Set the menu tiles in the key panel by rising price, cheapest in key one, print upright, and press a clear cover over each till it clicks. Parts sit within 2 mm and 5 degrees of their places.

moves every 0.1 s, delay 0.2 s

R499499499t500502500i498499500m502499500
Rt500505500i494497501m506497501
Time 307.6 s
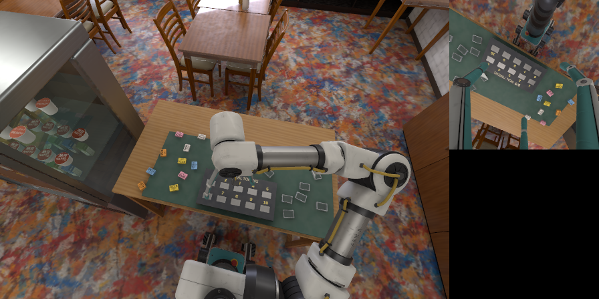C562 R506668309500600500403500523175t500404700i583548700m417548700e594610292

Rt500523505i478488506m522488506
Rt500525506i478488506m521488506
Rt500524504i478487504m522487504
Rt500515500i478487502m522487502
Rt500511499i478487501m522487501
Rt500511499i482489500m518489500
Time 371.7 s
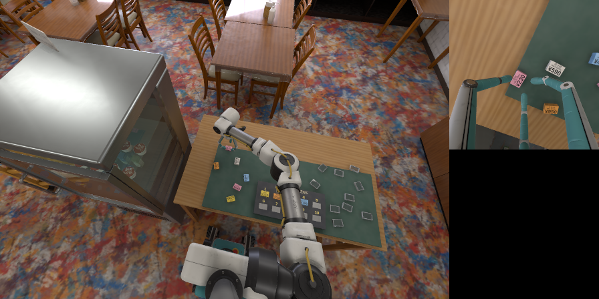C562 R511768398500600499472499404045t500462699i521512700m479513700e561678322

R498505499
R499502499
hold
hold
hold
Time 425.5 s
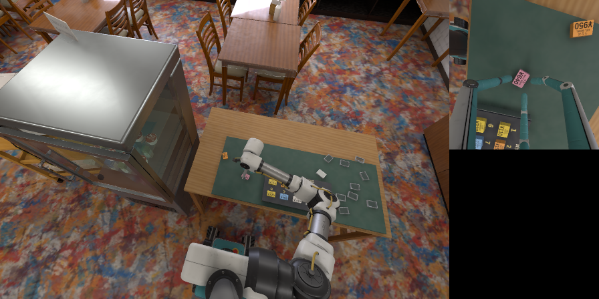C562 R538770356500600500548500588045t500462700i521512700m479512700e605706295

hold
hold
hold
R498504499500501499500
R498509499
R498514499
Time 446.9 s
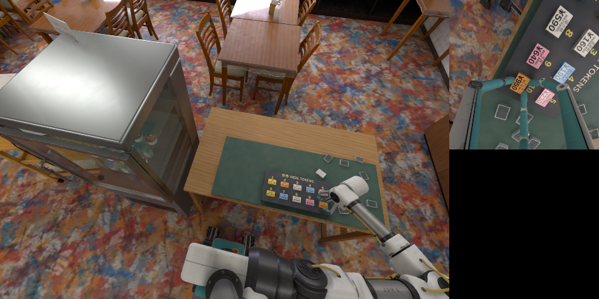C561 R639771312501600502521498598029t500470700i513509700m485508700e649669224

Rt500508499i500498499m503500499
Rm503499498
R498499500500500500500t500493500i504500499m496501499
Rt500493501
Rt500492501i506499500m493500501
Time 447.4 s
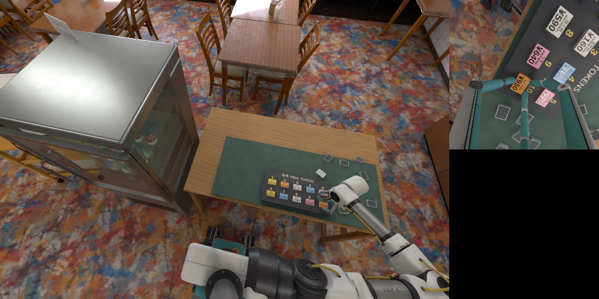C561 R639771312501600501521499598030t500471700i514510700m486510700e649670224

Rt500491501i505502501m497501501
Ri502503501m500501501
Rt500494500
Rt500495499i499501500
hold
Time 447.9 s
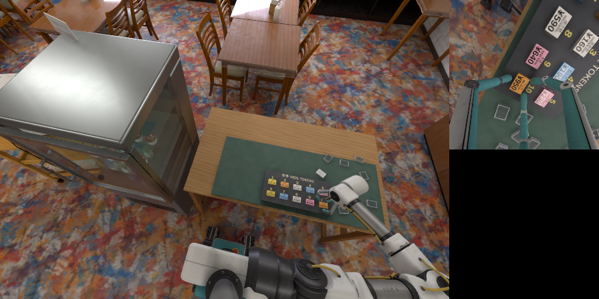C561 R639771312501600501521499598045t500460701i520512700m480511700e649670224

Rt500497499
hold
Rt500501500m500499500
hold
Rm501498500
hold
R499498499
R499492499m500499501
R499485499m499500501
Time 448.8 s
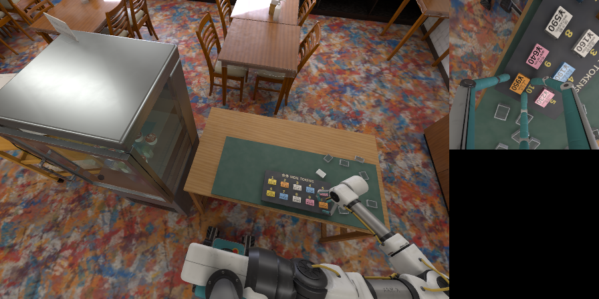C561 R639771312501600501521499598046t500456700i520513700m482510700e649670224

R499478500m499501500
R499475500t500501500i501500500m498502499
R499477500
R499481499
R499487499
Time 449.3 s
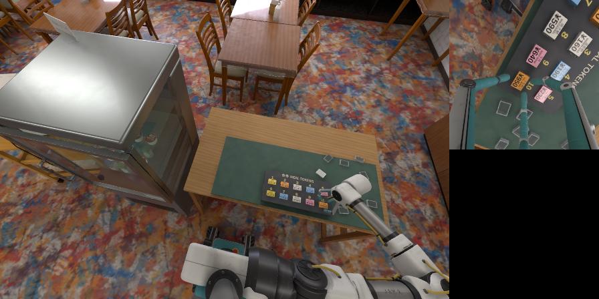C561 R639765312501600501521499598047t500457700i520513700m480511700e649667223

hold
hold
hold
hold
B500499500
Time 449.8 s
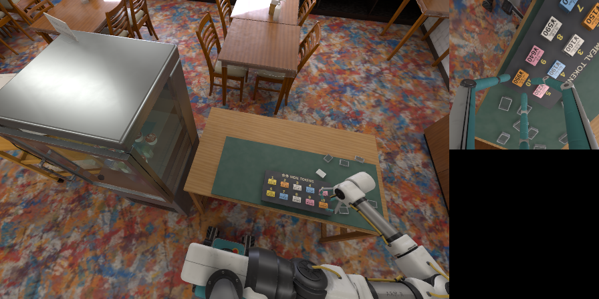C561 R639761312501600501521499598048t500457700i521513700m479512700e649666222

B500494502
B499487504
B498480506
B498474509
B498467511
B498462512
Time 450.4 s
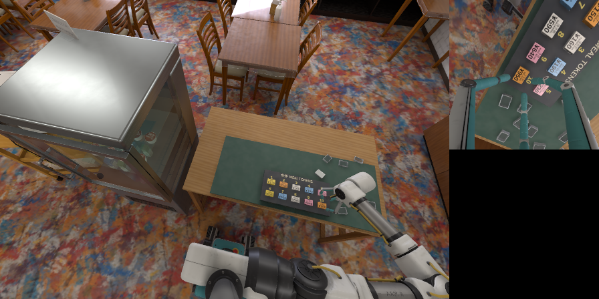C562 R641761311501600501521499598048t500457700i521513700m479512700e652666221

B497457514
B497452516
B497447517
B496444518
B496441519
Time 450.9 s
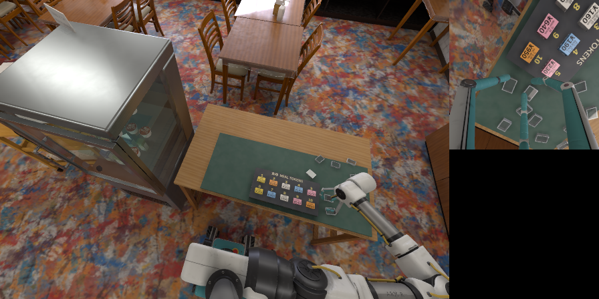C561 R641761311501600501521499598048t500457700i521513700m479512700e654666222

B496438520
B496437520
B496436521
B497435521
B497436521
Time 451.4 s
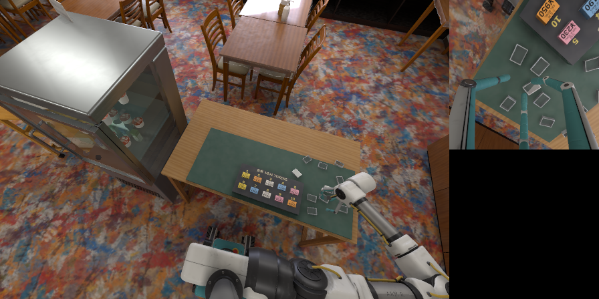C561 R640761311501600501521499598048t500457700i521513700m479512700e650666222

B496437520
B496439520
B496442519
B497445518
B497449516
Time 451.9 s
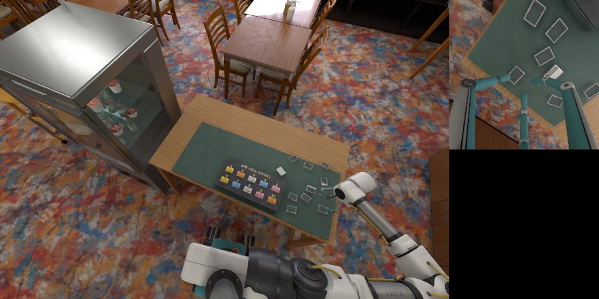C561 R639761312501600501521499598048t500457700i521513700m479512700e649666222

B497454515
B497459514
B498464512
B498470509
B498476507
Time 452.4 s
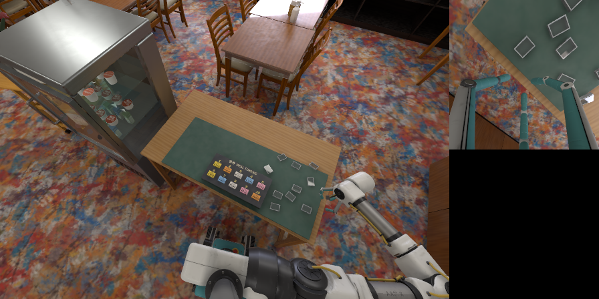C561 R638761312501600501521499598048t500457700i521513700m479512700e649666223

B499483506
B499490504
hold
hold
hold
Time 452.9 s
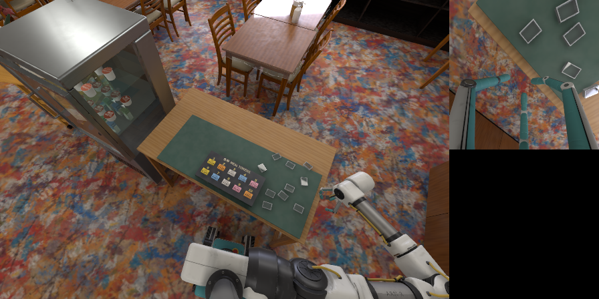C561 R637762312500600501521499598048t500457700i521513700m479512700e647666223

hold
hold
R500499500
R493499504
R485499510500501500500
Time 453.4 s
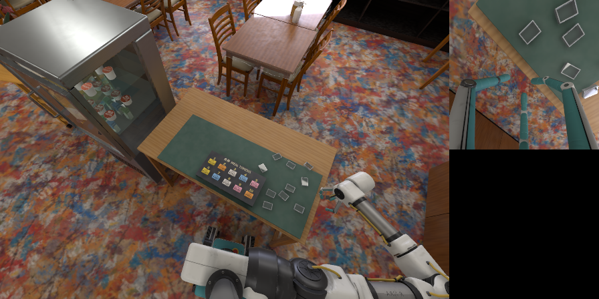C561 R639761312501600501521499598048t500457700i521513700m479512700e649666222

R473499519500504500500
R463499527500508500500
R452499536500514500500
R444499543500519500500
R439499547500523500500
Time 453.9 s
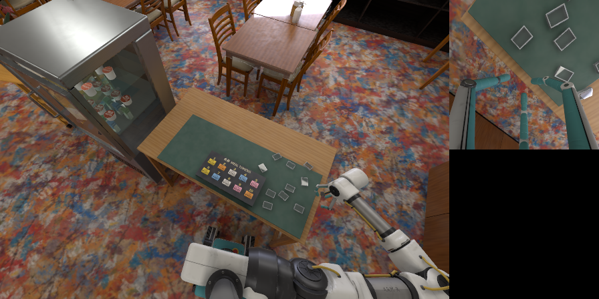C561 R632761317500600501524499597048t500457700i521513700m479512700e649671228

R437498548500525500500
R436498548500525500500e478534560
R436499548500525500500
R436499548501525500500
R436499548501525500500
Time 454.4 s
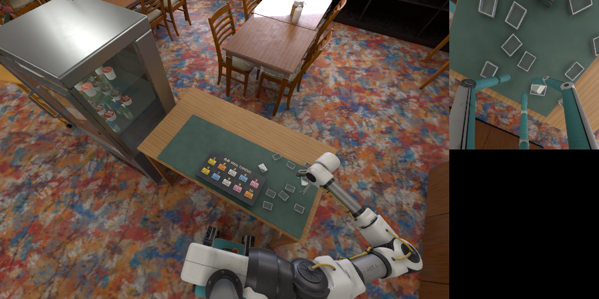C561 R607761337500600500555500584048t500457700i521513700m479512700e641689255

R435499547500526500500
R436499547500525500500
R441503543500523500500
R448507539501520500500e460513543
R457513531501515500500
